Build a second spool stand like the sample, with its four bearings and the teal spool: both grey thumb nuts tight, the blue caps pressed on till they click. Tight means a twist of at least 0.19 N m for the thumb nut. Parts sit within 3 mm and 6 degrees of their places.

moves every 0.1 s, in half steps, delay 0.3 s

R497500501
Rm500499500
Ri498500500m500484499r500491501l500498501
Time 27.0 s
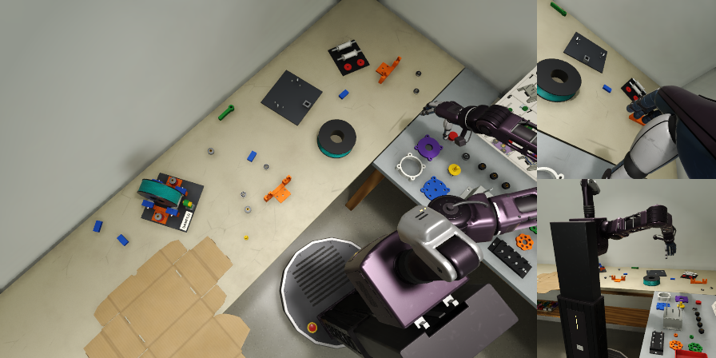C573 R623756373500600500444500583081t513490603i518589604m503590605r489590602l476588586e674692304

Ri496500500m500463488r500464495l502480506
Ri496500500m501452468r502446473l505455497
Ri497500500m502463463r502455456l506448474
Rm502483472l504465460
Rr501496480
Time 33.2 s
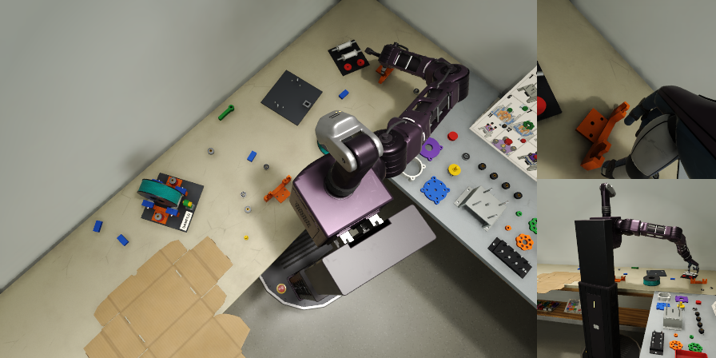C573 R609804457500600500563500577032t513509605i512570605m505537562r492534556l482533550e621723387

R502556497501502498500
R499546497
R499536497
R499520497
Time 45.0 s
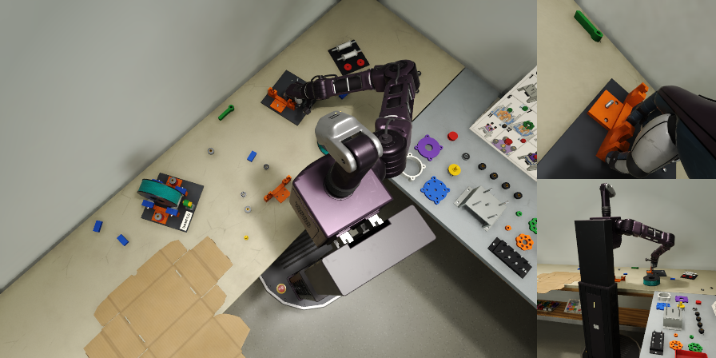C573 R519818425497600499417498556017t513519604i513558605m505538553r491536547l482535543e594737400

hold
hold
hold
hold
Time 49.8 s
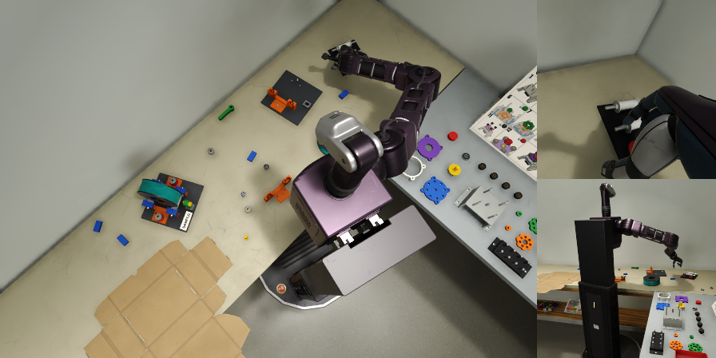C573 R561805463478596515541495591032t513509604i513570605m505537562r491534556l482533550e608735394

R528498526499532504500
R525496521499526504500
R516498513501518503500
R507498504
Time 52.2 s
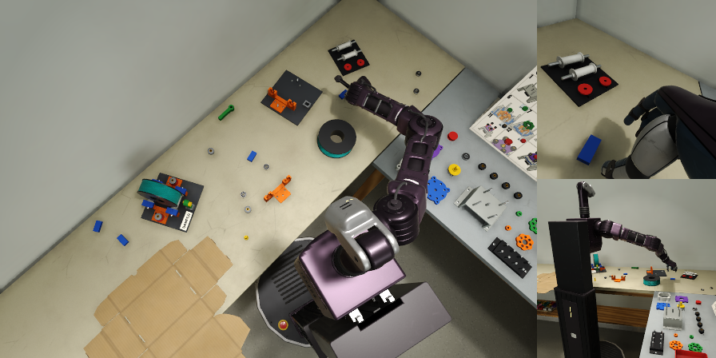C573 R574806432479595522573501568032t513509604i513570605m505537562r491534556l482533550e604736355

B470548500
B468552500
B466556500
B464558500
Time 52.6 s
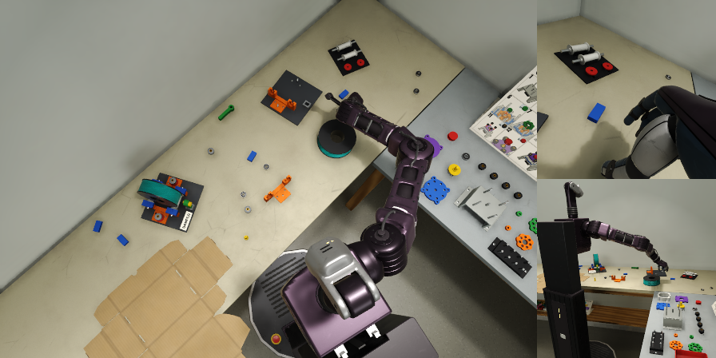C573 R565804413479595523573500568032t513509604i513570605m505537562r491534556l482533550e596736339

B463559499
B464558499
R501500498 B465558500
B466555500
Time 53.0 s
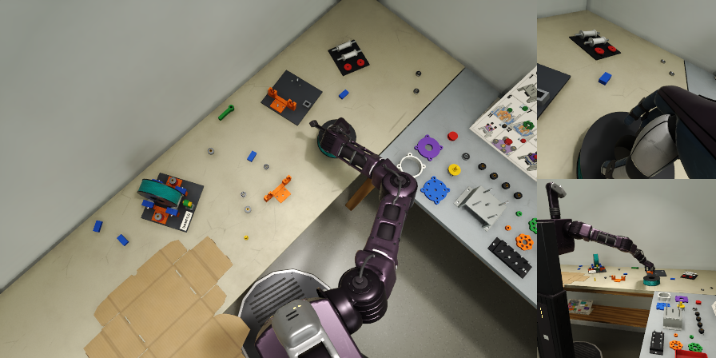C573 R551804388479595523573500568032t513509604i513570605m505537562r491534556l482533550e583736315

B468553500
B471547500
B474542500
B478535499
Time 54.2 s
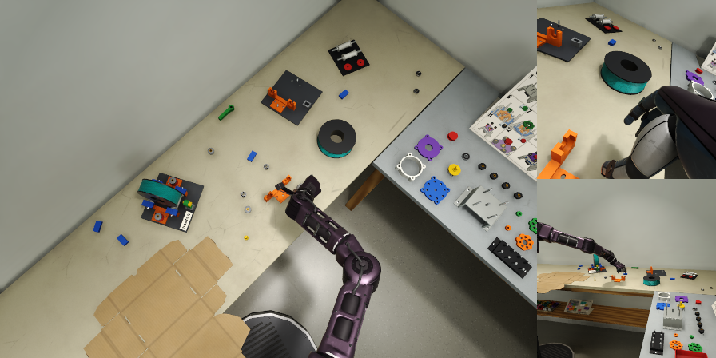C573 R526804339479595523573500568032t513509604i513570605m505537562r491534556l482533550e555736263

B514550500
B512544500
B509532500
B504515500
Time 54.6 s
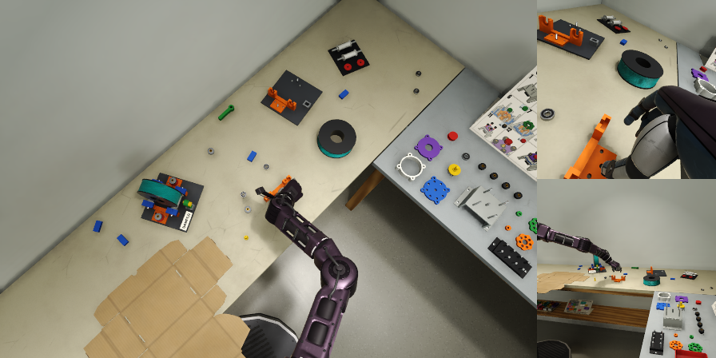C573 R511804336479595523573500568032t513509604i513570605m505537562r491534556l482533550e541736260

hold
hold
hold
hold
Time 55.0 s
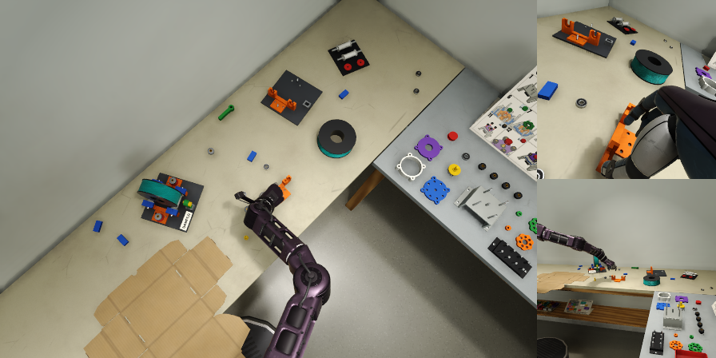C573 R496804332479595523573499568032t513509604i513570605m505537562r491534556l482533550e526736256

hold
hold
hold
R502524501
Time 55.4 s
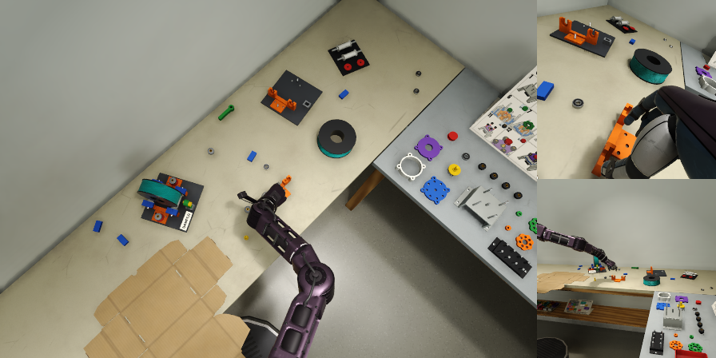C573 R497804333479595523573500568032t513509604i513570605m505537562r491534556l482533550e527736256

R500546500
R498556499
R500552500
R501546498
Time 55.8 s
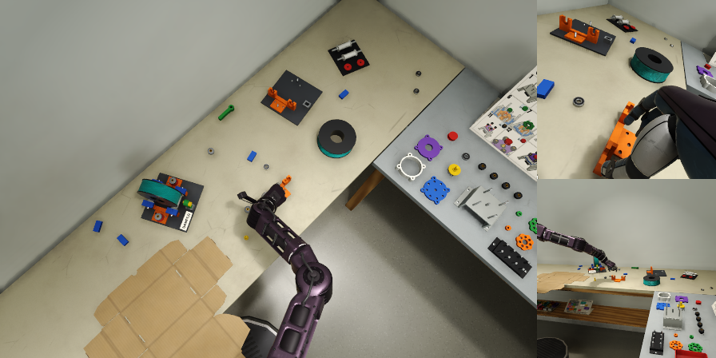C573 R498806333479595523573500568032t513509604i513570605m505537562r491534556l482533550e526737256

R499534497
R499518497
R498504499
hold
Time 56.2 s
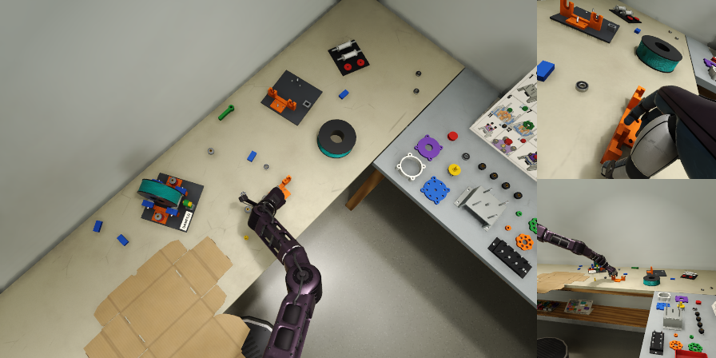C573 R498817333479595523573500568032t513509604i513570605m505537562r491534556l482533550e520743256

R499498497
hold
Rt500506500i500495500
hold
Ri500495500
Rt500504500i500495500
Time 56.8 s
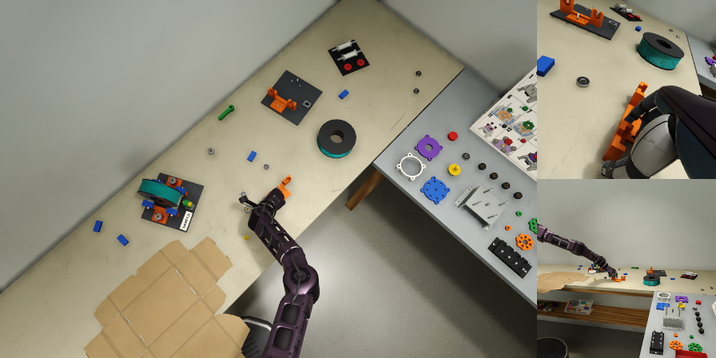C573 R498820333479595523573500568032t513509604i513570605m505537562r491534556l482533550e519745255

Rt500504500i500495500
Ri500495500
Rt500504500i500495500
Rt500504500i499500500
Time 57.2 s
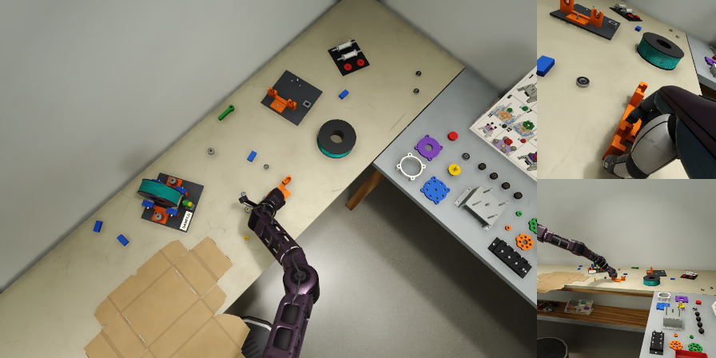C573 R498820333479595523573500568022t513515604i513563605m505537562r491534556l482533550e519745255

Rt500504499i500496499
Rt500512497i501488497m500500498r500500498l500500499
Rt501518495i503480494m500500497l501500498
Rt502520495i503479494r500500497
Ri503479494m500500497l501501498
Rt502520495m500500497r500500498l501500498
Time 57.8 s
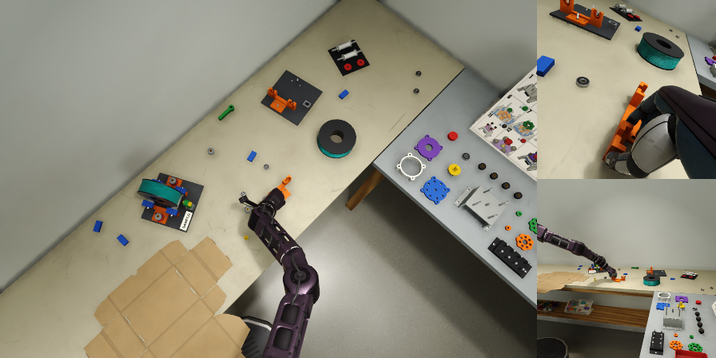C573 R498820333479595523573500568017t513519604i513560605m506537561r491534555l482533549e519745255

Rt502521494r500500498
Rm500500497r500500498l500500498
hold
R498492499500498500500m500500498r500500498l500500498
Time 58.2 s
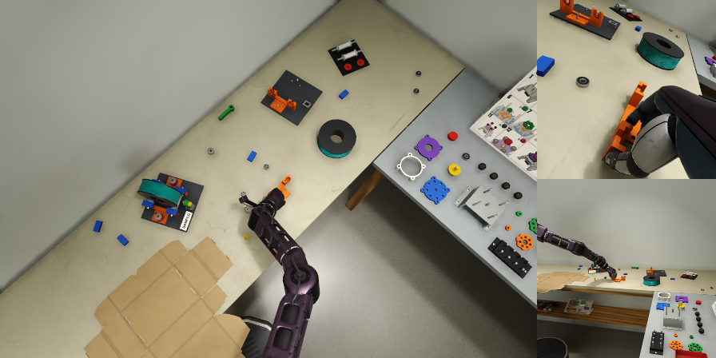C573 R498820333479595523573500568017t513519604i513558605m506537557r492533552l483533547e519745255

R499466497m500500498r500500498l500500498
R498436496500496500500
R495422489500482500500
R493422481500468500500t502520494m500501499r500501499l500501499e560446492
R491436477500462500500
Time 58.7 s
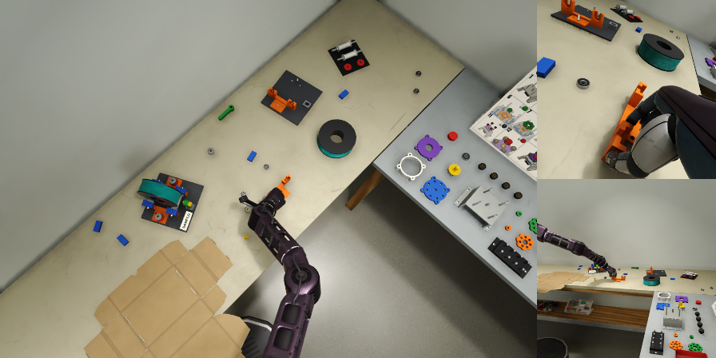C573 R498818333479595523573500568016t513519604i513559605m506537555r492533550l482533544e521744256

R491446477500460500500
R491454477500460500500
R491454477500460500500r500501499l500501500
R490454479500460500500
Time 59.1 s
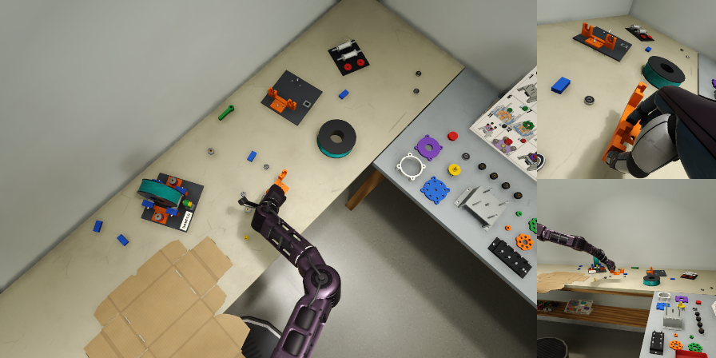C573 R497804331476595519562500578017t513519604i513559605m506537553r492534549l482534543e532734254

R490456479499460502500
R490460479499460502500
R488466478500460500500
R488480478500460500500
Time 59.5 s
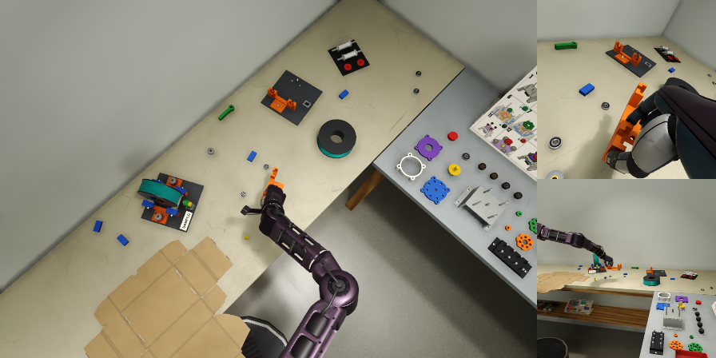C573 R494793326472595511534499594017t513519604i513559605m506538553r492535548l482535543e540727250

R490494479500460500500
R490508479500460500500r500501499
R491518477500460500500
R491524477500460500500
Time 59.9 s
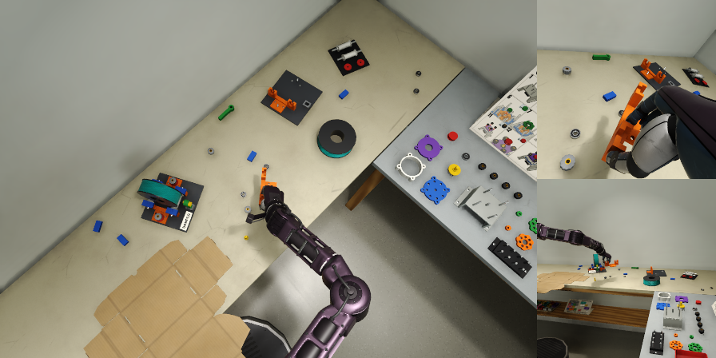C573 R493787322470595503509500600017t513519604i513559605m506538553r492535547l482535543e545722248

R490526479500460500500
R488526478500460500500
R487526477500460500500
R487526477500462500500
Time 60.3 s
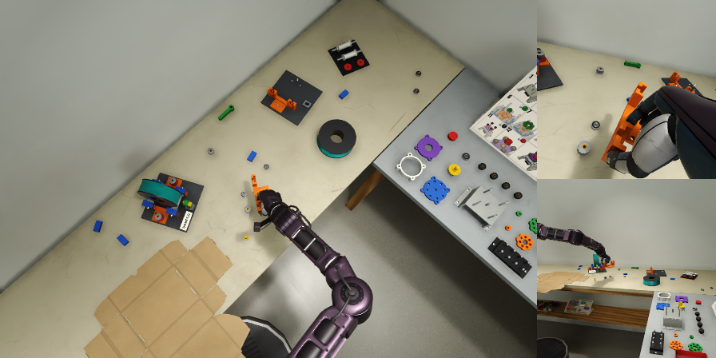C573 R491790317470595493477500597017t513519604i513559605m506538553r492536547l482535543e545722247

R488524478500464500500
R489520481500466500500
R491516485500472500500
R494510491500484500500
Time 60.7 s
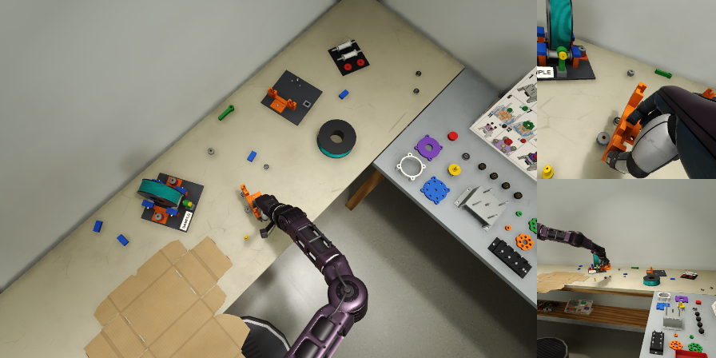C573 R489796313473595485452500587017t513519604i513559605m506538553r492536547l482535543e544726248

R497504493501494498500
R498498496
hold
hold
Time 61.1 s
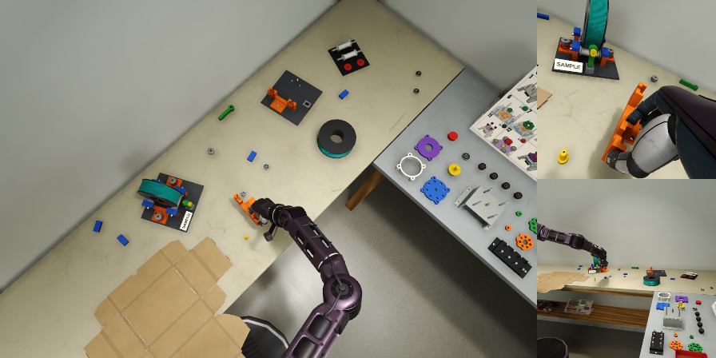C573 R487800310476595480436500577017t513519604i513559605m506538553r492536547l482535543e541730249

hold
hold
B501495501
B503487503
R502500501 B505479506
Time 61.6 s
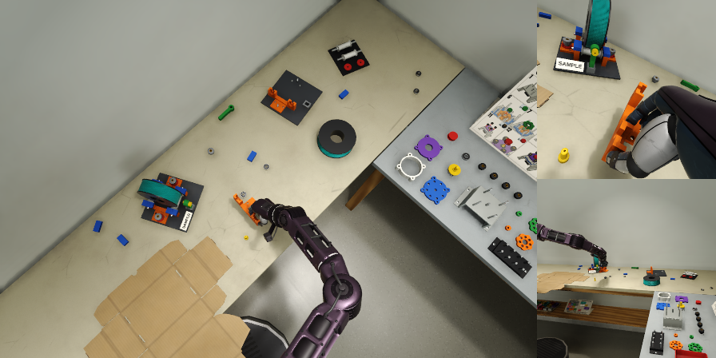C573 R487800309477595480435500576017t513519604i513559605m506538553r492536547l482535543e541729249

B507470508
B509462509
B510456511
B511451512
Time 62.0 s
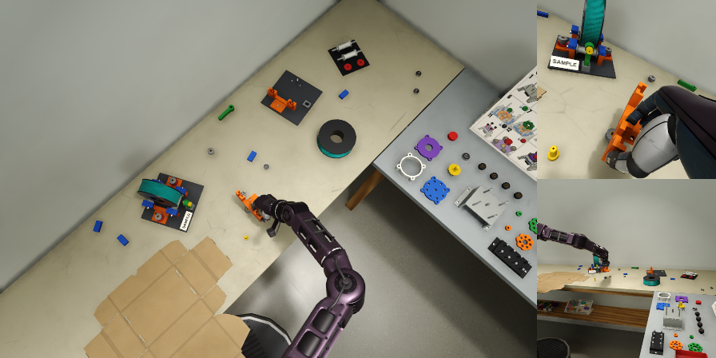C573 R490799314477595480435500576017t513519604i513559605m506538553r492536547l482535543e544730253

B513447514
B514444514
B514444514
B513444514
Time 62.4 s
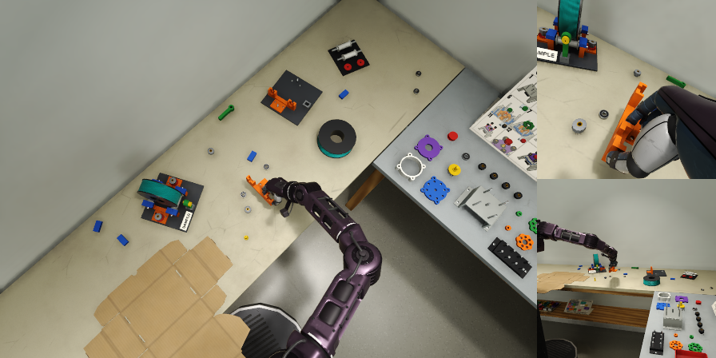C573 R500800329478595479432500573017t513519604i513559605m506538553r492536547l482535543e555730268

B513446514
B512449513
B511454512
B509460510
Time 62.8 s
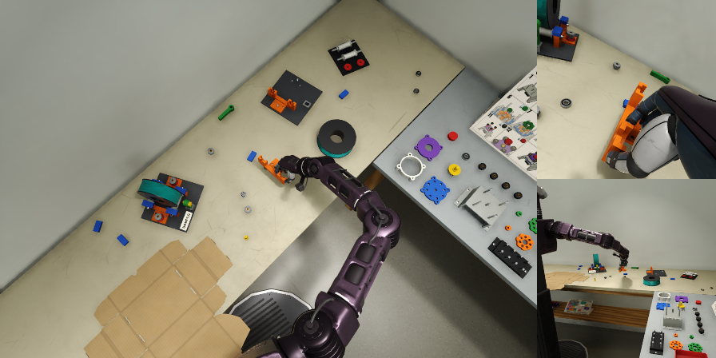C573 R509800345479595478429500571017t513519604i513559605m506538553r492536547l482535543e568729289

B508467508
B506475506
B504483504
B502492502
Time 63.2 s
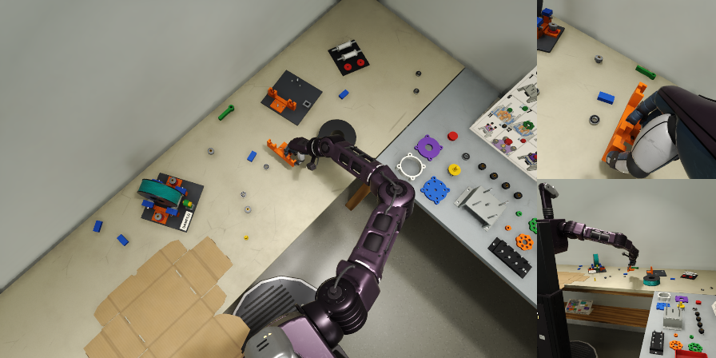C573 R518800363479595477427500568017t513519604i513559605m506538553r492536547l482535543e578729307

B502495502
B505490503
B509481505
B513472506
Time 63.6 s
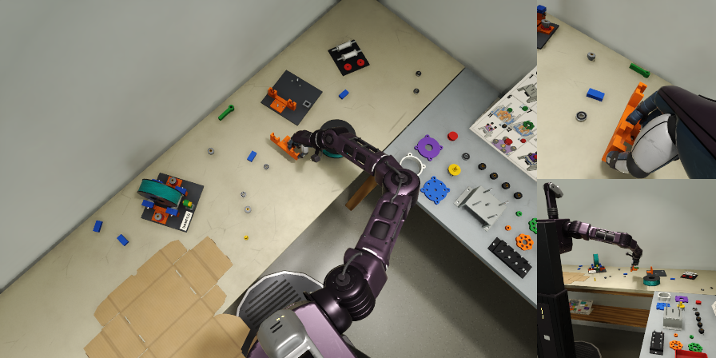C573 R520800368480595477426500567017t513519604i513559605m506538553r492536547l482535543e582729314

R503504507499500502500 B517464508
B521457511
B524452512
B525449513
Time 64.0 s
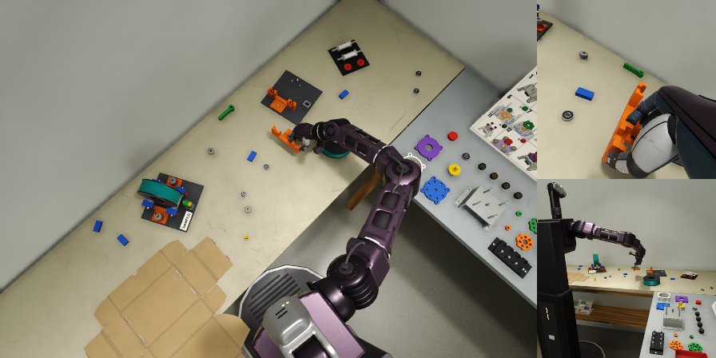C573 R522799376480595477425500566017t513519604i513559605m506538553r492536547l482535543e584730322

B527445514
B528444514
B528443514
R498500499 B527446513
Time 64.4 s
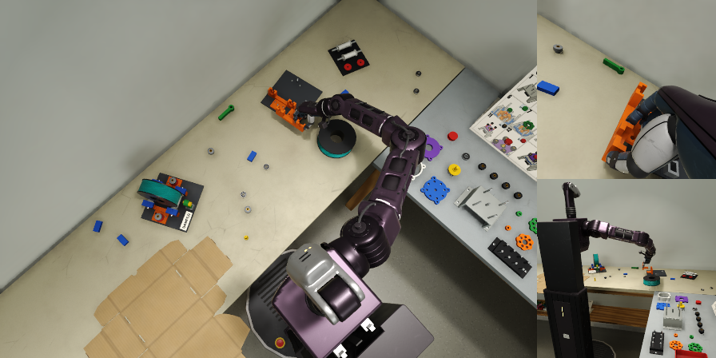C573 R526800397481595476422500563017t513519604i513559605m506538553r492536547l482535543e590730344

B525449513
B523453512
B520458510
B517464508
